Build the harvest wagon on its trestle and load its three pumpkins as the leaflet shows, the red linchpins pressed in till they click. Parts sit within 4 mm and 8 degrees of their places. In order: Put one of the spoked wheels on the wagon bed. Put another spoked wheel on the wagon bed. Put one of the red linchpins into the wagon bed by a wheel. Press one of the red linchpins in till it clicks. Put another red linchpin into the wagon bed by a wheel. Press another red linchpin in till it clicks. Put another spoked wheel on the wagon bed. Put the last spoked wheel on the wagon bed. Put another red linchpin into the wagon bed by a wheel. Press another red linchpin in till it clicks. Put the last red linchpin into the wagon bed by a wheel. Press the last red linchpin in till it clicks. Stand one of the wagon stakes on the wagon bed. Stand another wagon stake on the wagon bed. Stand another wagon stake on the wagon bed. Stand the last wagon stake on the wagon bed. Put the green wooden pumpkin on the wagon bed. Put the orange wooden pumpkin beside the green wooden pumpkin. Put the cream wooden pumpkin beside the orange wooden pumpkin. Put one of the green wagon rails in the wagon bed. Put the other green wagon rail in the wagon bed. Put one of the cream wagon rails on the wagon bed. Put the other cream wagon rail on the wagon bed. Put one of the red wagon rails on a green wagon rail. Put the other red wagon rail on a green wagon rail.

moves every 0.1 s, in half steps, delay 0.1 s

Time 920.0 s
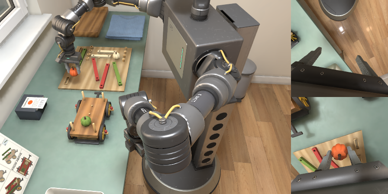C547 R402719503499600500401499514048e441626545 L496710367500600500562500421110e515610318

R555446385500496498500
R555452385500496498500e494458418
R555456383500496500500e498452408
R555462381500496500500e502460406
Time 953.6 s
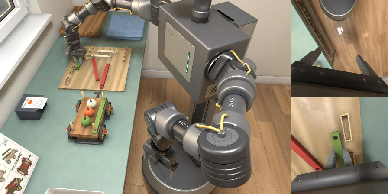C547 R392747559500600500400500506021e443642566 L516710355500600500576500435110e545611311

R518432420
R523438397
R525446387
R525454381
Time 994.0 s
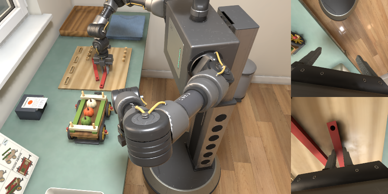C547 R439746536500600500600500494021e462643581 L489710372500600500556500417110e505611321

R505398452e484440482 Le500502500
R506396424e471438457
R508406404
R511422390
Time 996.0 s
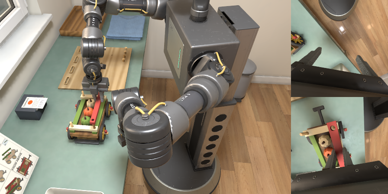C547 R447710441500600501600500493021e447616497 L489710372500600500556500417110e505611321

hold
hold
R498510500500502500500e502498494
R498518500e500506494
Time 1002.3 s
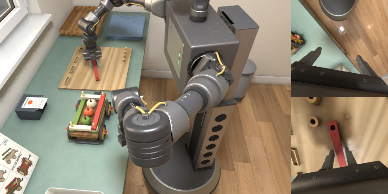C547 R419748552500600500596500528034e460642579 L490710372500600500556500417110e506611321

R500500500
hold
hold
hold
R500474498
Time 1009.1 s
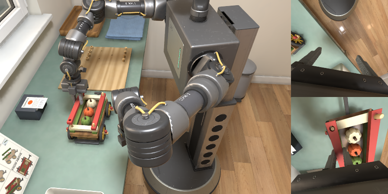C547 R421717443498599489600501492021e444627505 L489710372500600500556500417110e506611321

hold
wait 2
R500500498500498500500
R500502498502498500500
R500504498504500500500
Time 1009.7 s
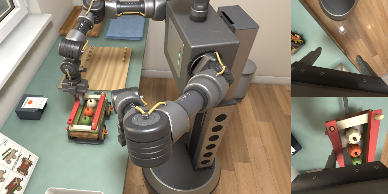C547 R421717444498599489600501492021e444627505 L490710372500600500556500417110e506611321

R500506500506500500500
R500508502506500500500
R500508500
R502508500
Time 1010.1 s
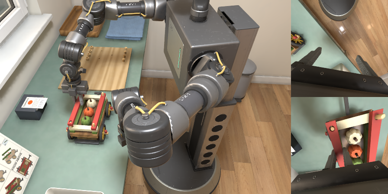C547 R421719443498600492600501493021e445627502 L490710372500600500556500417110e506611321

hold
hold
hold
hold
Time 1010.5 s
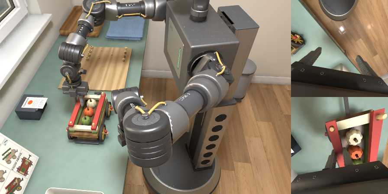C547 R421720443498600493600501493021e445628501 L490710372500600500556500417110e506611321

hold
R500512500
R500520500
R500518500
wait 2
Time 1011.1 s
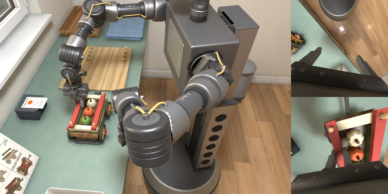C547 R421722443498600493600501493021e445630501 L489710372500600500556500417110e506611321

hold
R500500502500500500510
R500500502500500500508
hold
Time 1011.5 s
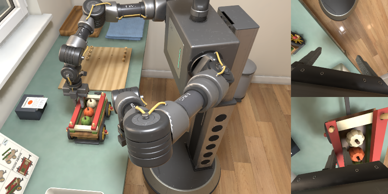C547 R421723443498600493600501493028e445630501 L490710372500600500556500417110e506611321

hold
R500488500
R500470500
R504450502500500500540
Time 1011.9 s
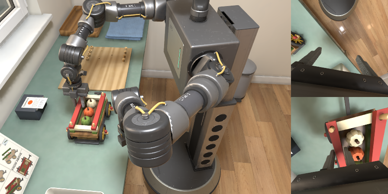C547 R421721444498600493600501493029e445630501 L489710372500600500556500417110e506611321

R512434506500500500540e504446512
R528424519500500500540e501442530
R545420533500500500540e501440550
R561428544500500498540
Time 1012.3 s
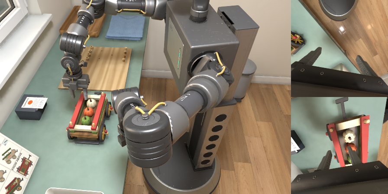C547 R425708446498600493600502493057e445620505 L490710372500600500556500417110e506611321

R567442548500500498535
R559458541e507454548
R545472531e511452530
R529484521e508470516
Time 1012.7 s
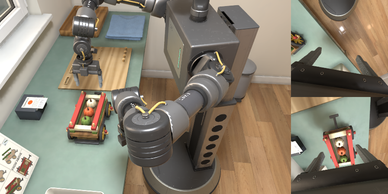C547 R437696454498600492600502492099e446610517 L490710372500600500556500417110e506611321

hold
hold
hold
hold
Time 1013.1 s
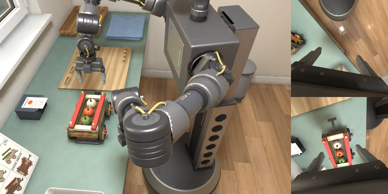C547 R439695456498600493600501492099e447606519 L490710372500600500556500417110e505611321

hold
R502498500
hold
hold
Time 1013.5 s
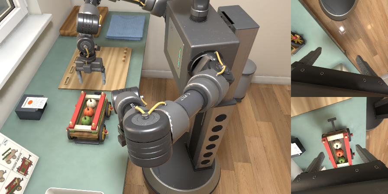C547 R440695456499600493600501492099e447606519 L490710372500600500556500417110e505611321

hold
hold
hold
hold
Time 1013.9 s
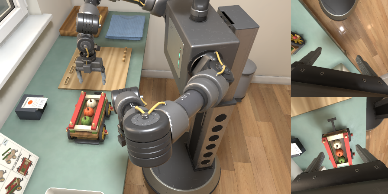C547 R440695456499600493600501492099e447606519 L490710372500600500556500417110e505611321

hold
hold
hold
hold
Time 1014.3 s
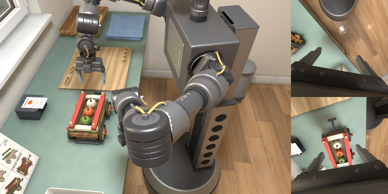C547 R440695456499600493600501492099e447606519 L490710372500600500556500417110e505611321

done
